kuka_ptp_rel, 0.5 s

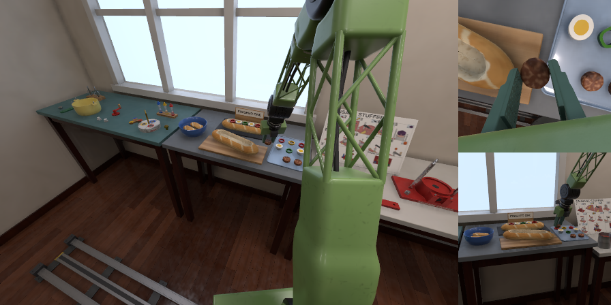R joints 6 25 120 7 15 -12, 773 -70 92, 34 -1 -94, -1 -100 0, 37. Torso joints 546. Base. Camera 26 188 620, 78 -6 -62, -7 -100 0

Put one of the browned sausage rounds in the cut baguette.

PTP_REL {A1 -7.49, A2 2.29, A3 -5.49, A4 -21.60, A5 4.45, A6 40.32}
GRIP(34.6)
